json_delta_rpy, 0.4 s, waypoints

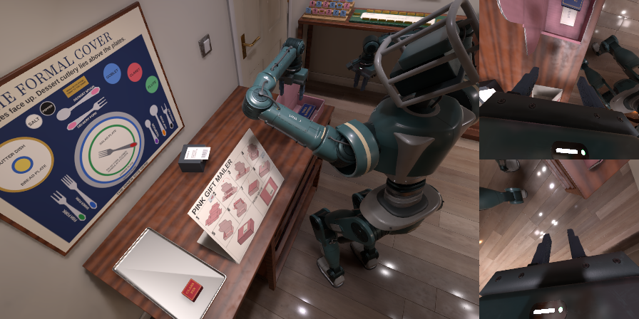R 460 -209 172, 0 0 -100, 99 13 0, 32. L 446 180 285, 1 0 -100, -81 -59 -1, 76. Base. Camera -356 680 978, 63 -18 -76, -39 -91 -11

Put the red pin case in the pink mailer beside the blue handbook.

{"right": {"position": {"x": -0.1, "y": 0.2, "z": 0.1}, "rotation": {"roll": -0.1, "pitch": 0.0, "yaw": 0.0}}, "left": {"position": {"x": -35.7, "y": 149.0, "z": 37.5}, "rotation": {"roll": 0.0, "pitch": 0.8, "yaw": -2.5}}, "base": {"forward": 0.1, "left": 0.0, "turn_left": 0.0}}
